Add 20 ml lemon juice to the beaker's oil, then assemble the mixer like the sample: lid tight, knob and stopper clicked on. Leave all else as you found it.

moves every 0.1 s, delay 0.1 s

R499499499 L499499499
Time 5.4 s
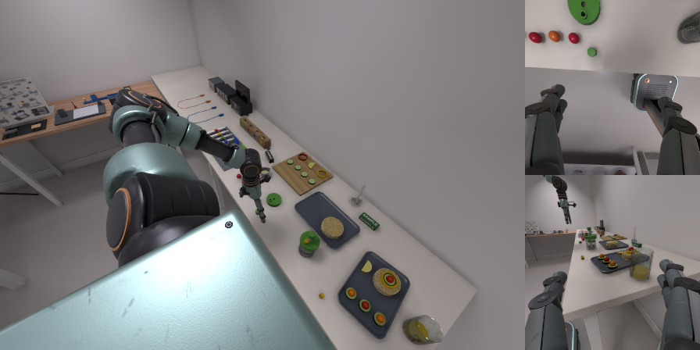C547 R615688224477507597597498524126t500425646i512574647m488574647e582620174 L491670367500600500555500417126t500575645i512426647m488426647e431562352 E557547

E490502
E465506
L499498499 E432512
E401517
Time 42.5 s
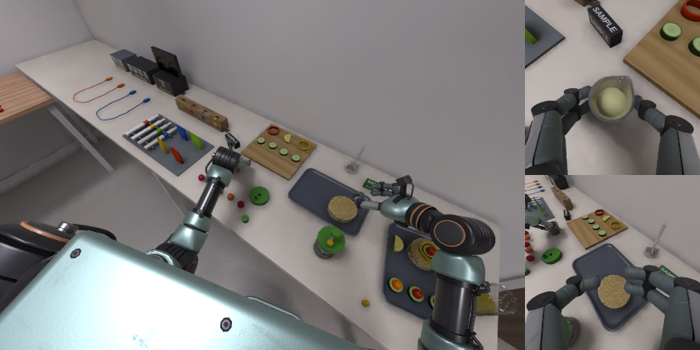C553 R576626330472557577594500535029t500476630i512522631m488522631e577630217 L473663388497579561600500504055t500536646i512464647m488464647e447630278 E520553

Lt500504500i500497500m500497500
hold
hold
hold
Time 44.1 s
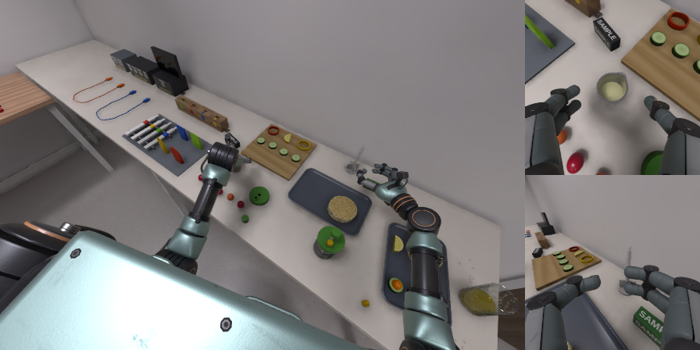C553 R595639363480517596598500521029t500476630i512522631m488522631e577628233 L473652381497579561600500504091t500554646i512447647m488446647e447630275 E520553

R507505517502509500500
R503502507
hold
hold
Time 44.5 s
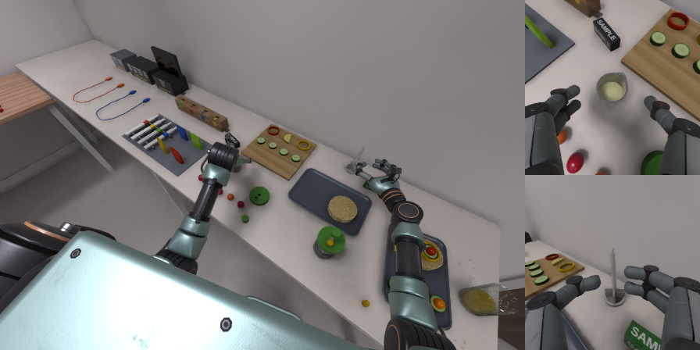C553 R599642371492514599600500508029t500476630i512522631m488522631e574627240 L473652381497579561600500504091t500555646i512447647m488446647e447631274 E520553

hold
hold
R499499507
R499500515
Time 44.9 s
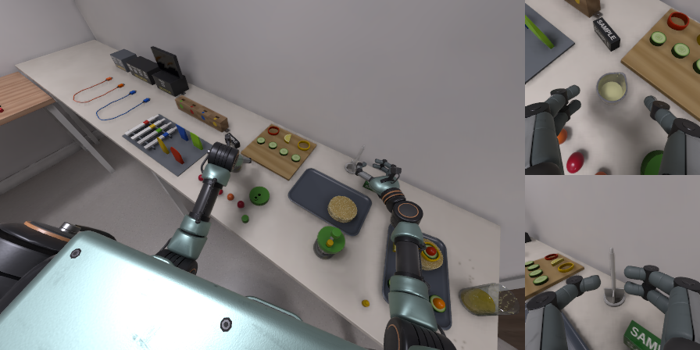C553 R599643372493514599600500507029t500476630i512522631m488522631e574627241 L473652381497579561600500504091t500555646i512447647m488446647e447631275 E520553

R498501525500501500500
R497503530
R497502529
R498502523
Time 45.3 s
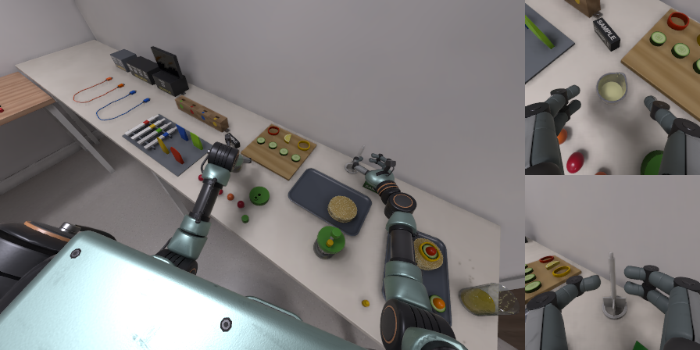C553 R598644382493514599600500507029t500476630i512522631m488522631e574622252 L473652381497579561600500504091t500555646i512447647m488446647e447630275 E520553

R498501517
R499500513
R500500507499500500500
hold
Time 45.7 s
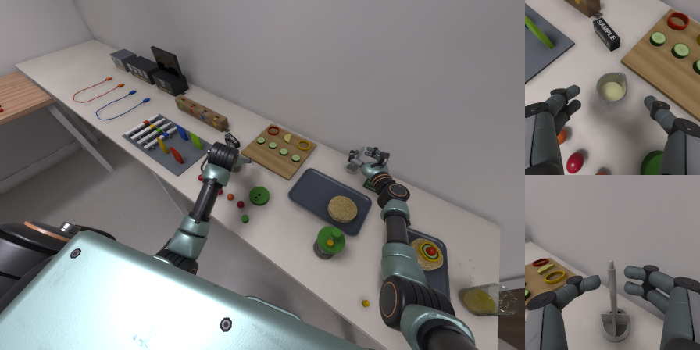C553 R598644390493514599600500507029t500476630i512522631m488522631e575618259 L473652381497579561600500504091t500555646i512447647m488446647e447631274 E520553

hold
hold
hold
Rt500503500i500496500m500496500
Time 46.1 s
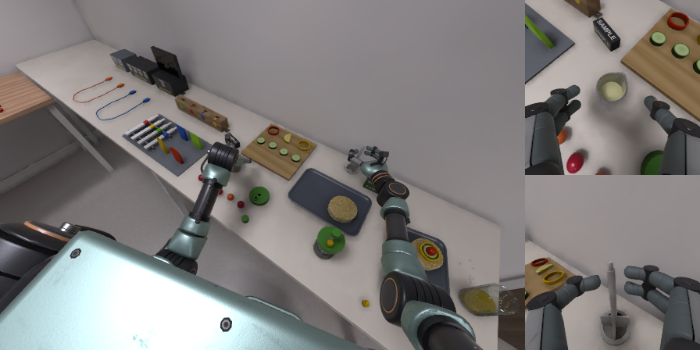C553 R598645390493515599600500507029t500476630i512522631m488522631e575618259 L473652381497579561600500504091t500555646i512447647m488446647e447631274 E520553

Rt500504500i500495500m500495500
Ri500495500m500495500
Rt500504500i500495500m500495500
Ri500495500m500495500
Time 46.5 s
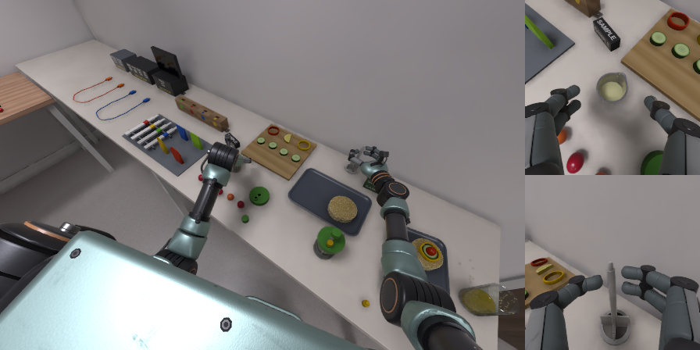C553 R598645390493515599600500507021t500480630i512518631m488518631e575618259 L473652381497579561600500504091t500555646i512447647m488446647e447631274 E520553

Rt500503500i500495500m500495500
Rt500504500i500495500m500495500
Rt500504500i500495500m500495500
Rt500504500i500495500m500495500
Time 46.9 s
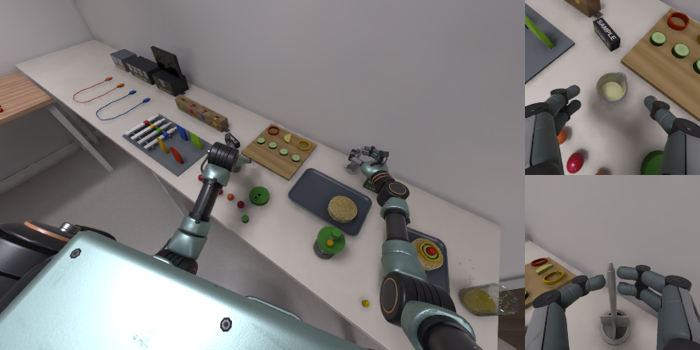C553 R598645390493515599600500507011t500484630i512512631m488512631e575618259 L473652381497579561600500504091t500555646i512447647m488446647e447631274 E520553

Rt500504500i500495500m500495500
Rt500500499i500499499m500497499
Rt500502498i500498499m500499499
Rt500504496i500497497m500498497
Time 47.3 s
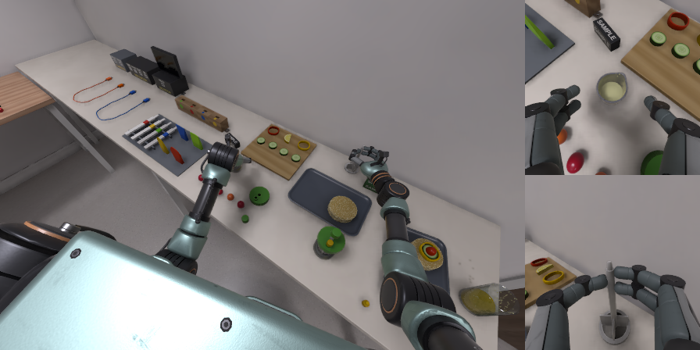C553 R598645390493515599600500507007t500485631i512509631m488509631e575618259 L473652381497579561600500504091t500555646i512447647m488446647e447631274 E520553

Rt500506496i500496497m500497497
Rt500505497
Rt500505498m500496499
hold
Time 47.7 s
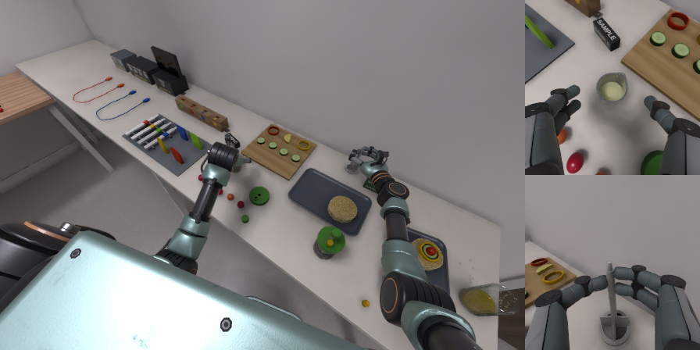C553 R598645390493515599600500507005t500486629i512509630m488509630e575618259 L473652381497579561600500504091t500555646i512447647m488446647e447631274 E520553

Ri500496499
Rm500496498
R499497499
R499491499
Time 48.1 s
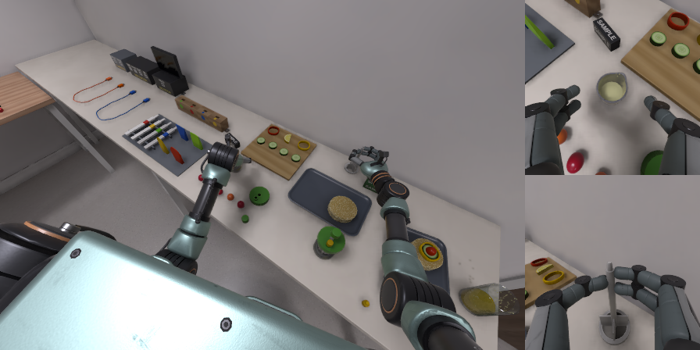C553 R598645390493515599600500507005t500486629i512509631m488509631e575618259 L473652381497579561600500504091t500555646i512447647m488446647e447631274 E520553

R499483497
R498474493500499500500
R496467488500497500500
R494461481501496500500
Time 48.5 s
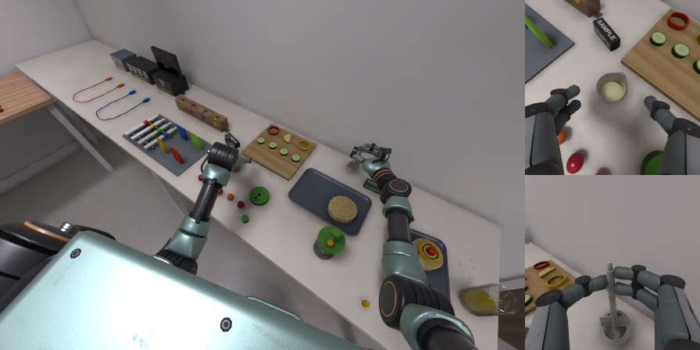C553 R597639389493515599600500507005t500486629i512509631m488509631e574619257 L473652381497579561600500504091t500555646i512447647m488446647e447631274 E520553

R492460475501495500500
R492464475500495500500
R492469478500495500500
R494477484500496500500
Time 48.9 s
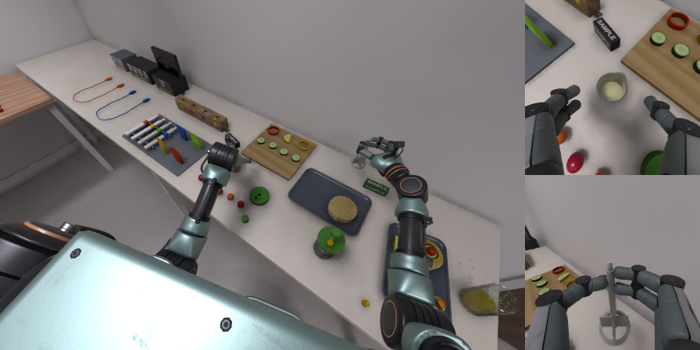C553 R594623380486515598599500514005t500486629i512509631m488509631e574624248 L473652381497579561600500504091t500555646i512447647m488446647e447631275 E520553

R496484489
R498491494
R499496497501499500500
hold
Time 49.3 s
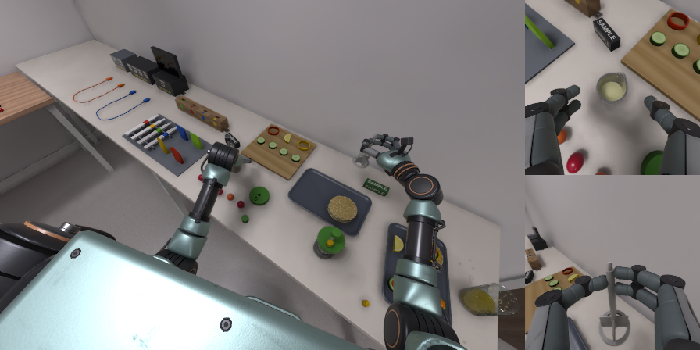C553 R593617376484515598599500517005t500486629i512509631m488509631e575625246 L473652381497579561600500504091t500555646i512447647m488446647e447630275 E520553

Ri500495497
B499499499
B494496494
B483489485
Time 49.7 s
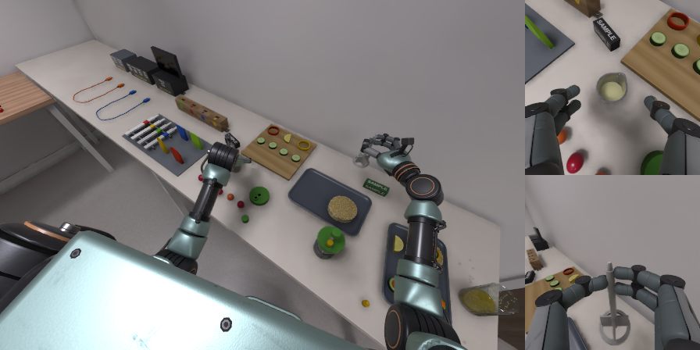C553 R593617376483514598598500517005t500486629i512509631m488509631e575625245 L473652381497579561600500504091t500555646i512447647m488446647e447630274 E520553

B471480474
B460472464
B452468457
B447465452
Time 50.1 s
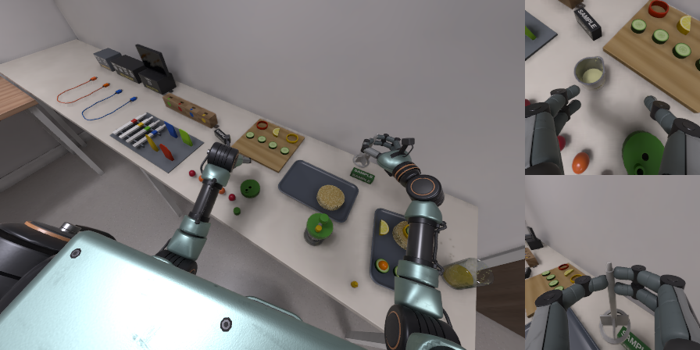C553 R593617375483514598598500517005t500486629i512509630m488509631e577625239 L473652380498579561600500504091t500555646i512447647m488446647e449631271 E520553

R499499500 B445465451
B448466453
B454470458
B463476466
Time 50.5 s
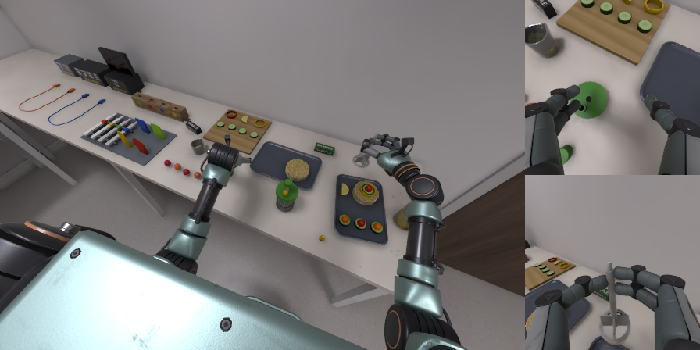C553 R592617376483514598598500517005t500486629i512509630m488509631e575625246 L472652381497579561600501504091t500555646i512447647m488446647e447631275 E520553

B473483475
B486491487
hold
hold
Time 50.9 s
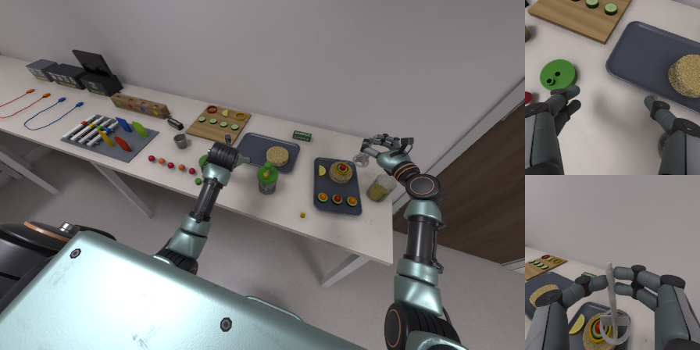C553 R592617377483514598598500518005t500486629i512509630m488509631e575625248 L472652382497579562600501504091t500555646i512447647m488446647e447631277 E520553

hold
hold
R500497495500500500500
hold
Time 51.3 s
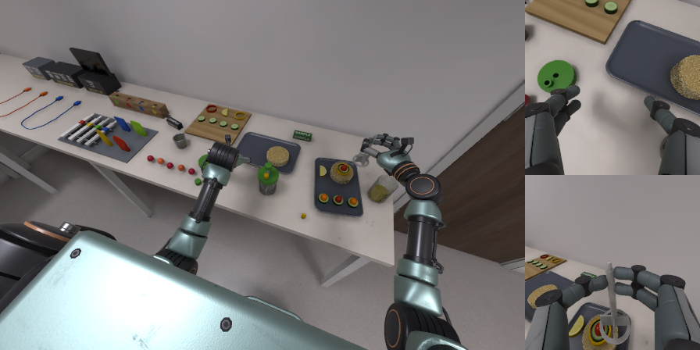C553 R593617376483514597598500517005t500486629i512509630m488509631e575625245 L473652381497579561600500504091t500555646i512447647m488446647e447630274 E520553

hold
hold
hold
hold
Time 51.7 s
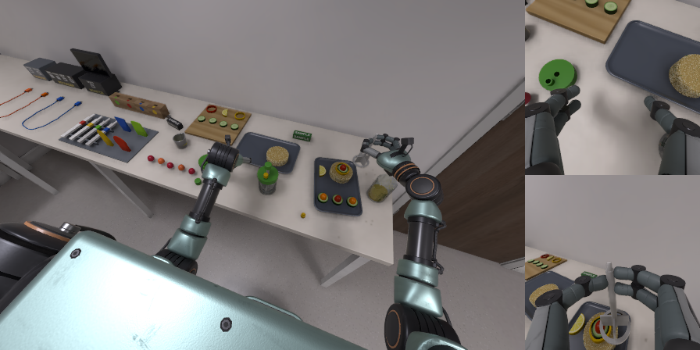C553 R593617376483514597598500517005t500486629i512509630m488509631e575625246 L473652381497579561600500504091t500555646i512447647m488446647e447631275 E520553

R503494495
R508489490500501500500
R516488484500502500500
R522492479500503500500
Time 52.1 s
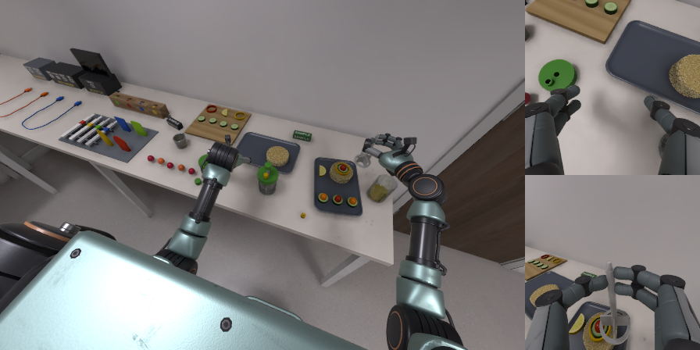C553 R595615374484515598599500517005t500486629i512509630m488509631e578625243 L473652381497579561600500504091t500555646i512447647m488446647e447631274 E520553

R527500473500503500500
R529506470500504500500
R527508471500504500500
R521506475
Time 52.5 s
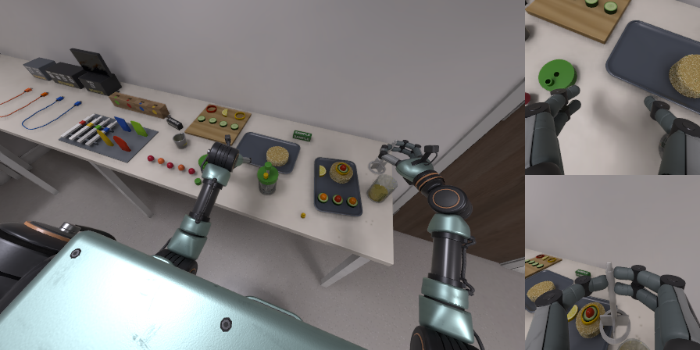C553 R606616363488515598599500512005t500486629i512509630m488509631e587626231 L473652381497579561600500504091t500555646i512447647m488446647e447631275 E520553

R515503482501502500500
R510502488500502500500
R504500493t500504499m500495497
hold
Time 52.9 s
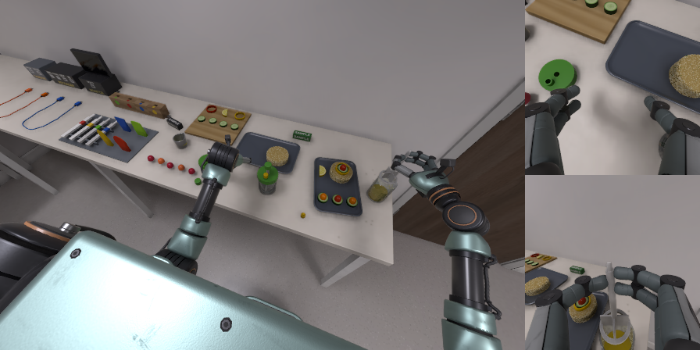C553 R612617357491515598600500509005t500486629i512509630m488509631e591625225 L473652381497579561600500504091t500555646i512447647m488446647e447631275 E520553

hold
hold
hold
hold
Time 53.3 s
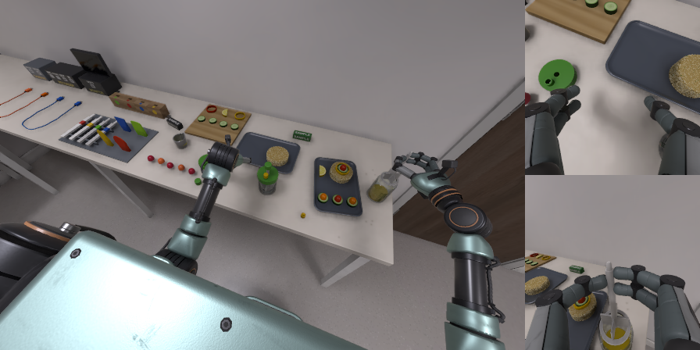C553 R612617356491515598600500509005t500486630i512508630m488508630e592625225 L473652381497579561600500504091t500555646i512447647m488446647e447631275 E520553

hold
R500500499
R500502499
R501504498
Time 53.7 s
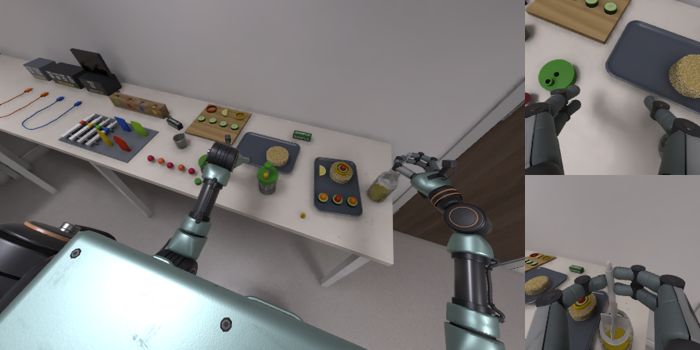C553 R612618356491515598600500509005t500486630i512508630m488508630e591625225 L473652381497579561600500504091t500555646i512447647m488446647e447631275 E520553

R500504498
R500504498
R499504499
R499504499t500505497i500496498m500497499
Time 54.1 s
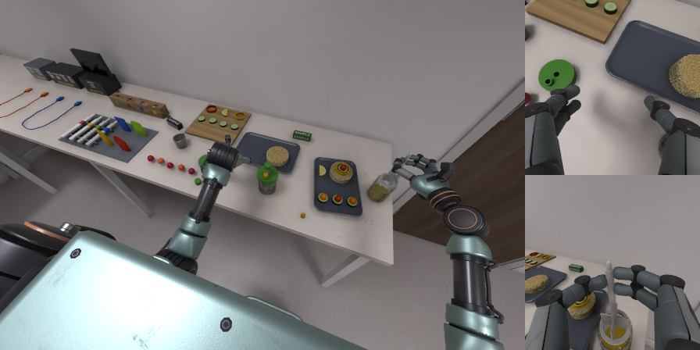C553 R612620356491515598600500509005t500486630i512508630m488508630e591625224 L473652381497579561600500504091t500555646i512447647m488446647e447631275 E520553

R499504499
R500504499
R500504499
R499505499
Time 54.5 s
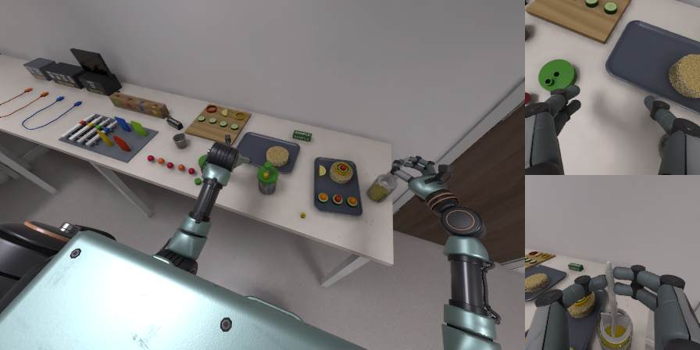C553 R612621356491515599600500509005t500486630i512508630m488508630e591625224 L473652381497579561600500504091t500555646i512447647m488446647e447631275 E520553

R500499500
R500497500i500497499m500495497
hold
hold
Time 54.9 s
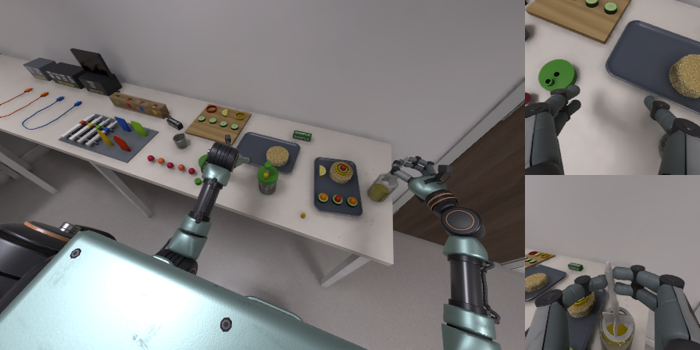C553 R613622356491515598600500509005t500486630i512508630m488508630e591625224 L473652381497579561600500504091t500555646i512447647m488446647e447631275 E520553

hold
hold
hold
R499495500
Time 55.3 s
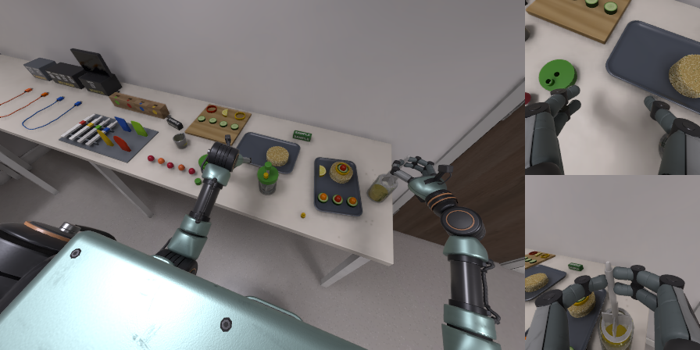C553 R613622356491515598600500509005t500486630i512508630m488508630e591625224 L473652381497579561600500504091t500555646i512447647m488446647e447631275 E520553

R499491499
R499488499501500500500
R499489499
R499492499
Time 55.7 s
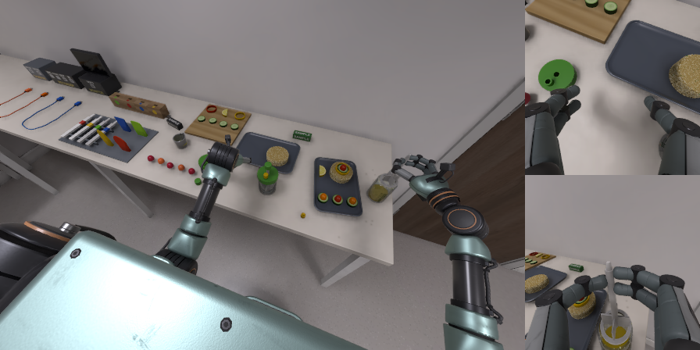C553 R612619356491515599600500509005t500486630i512508630m488508630e591625224 L473652381497579561600500504091t500555646i512447647m488446647e447630275 E520553

hold
hold
hold
hold
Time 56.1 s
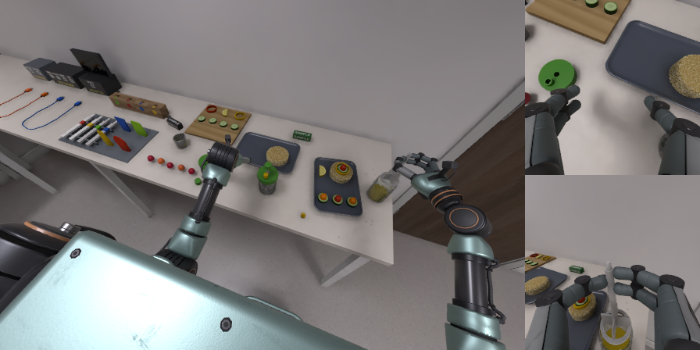C553 R612618356491514599600500509005t500486630i512508630m488508630e592625224 L473652381497579561600500504091t500555646i512447647m488446647e447631275 E520553

hold
hold
hold
hold
